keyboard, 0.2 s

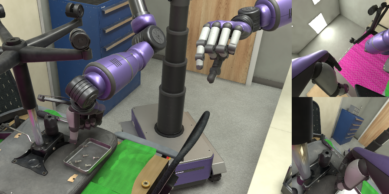R -273 840 1060, -19 98 -5, 5 6 100, 0, tips 29 63 196, 33 102 198, 9 76 130, -17 70 116, -37 68 104. L 217 478 977, -32 67 -67, 54 71 45, 45, tips 27 -33 218, 27 -131 220, 11 -76 130, -17 -70 116, -37 -68 104. Camera 1605, 1 52 86, 100 -2 0

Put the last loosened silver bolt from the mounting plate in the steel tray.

R> f11
